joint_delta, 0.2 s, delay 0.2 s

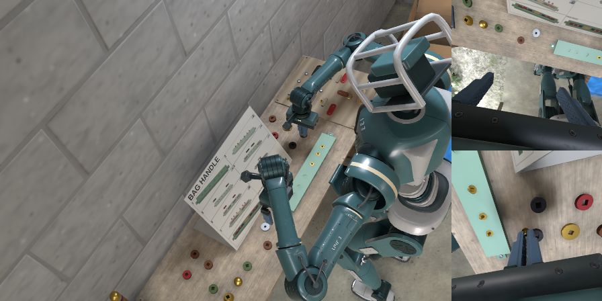R joints 70 28 -86 107 -109 89 -14, 396 -68 55, 0 0 -100, 100 4 0, 4. L joints 118 91 -84 136 -65 113 -130, 250 344 293, 0 0 -100, 0 -100 0, 110. Torso joints 360. Base. Camera -143 828 1493, 44 -39 -81, -83 -53 -19

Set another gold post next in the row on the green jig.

R485356484495477531653496 B500500500
